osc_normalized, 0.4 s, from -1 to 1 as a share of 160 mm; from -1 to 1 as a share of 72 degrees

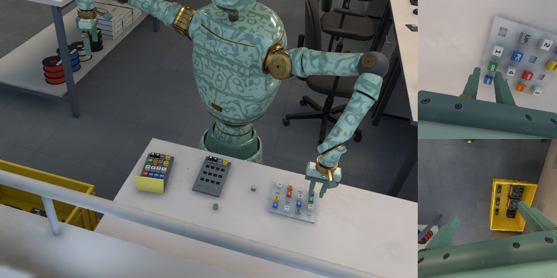R 443 -438 1054, 0 0 -100, 76 65 0, 110. L 275 550 796, 0 0 -100, 44 -90 0, 27. Base. Camera 1284 802 1817, -61 -45 -65, -64 77 7

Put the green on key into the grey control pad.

[0.000, 0.000, 0.000, 0.000, 0.000, 0.000, -1.00, 0.061, -0.035, -0.155, 0.000, 0.000, -0.028, 0.51, 0.000, 0.000, 0.000]
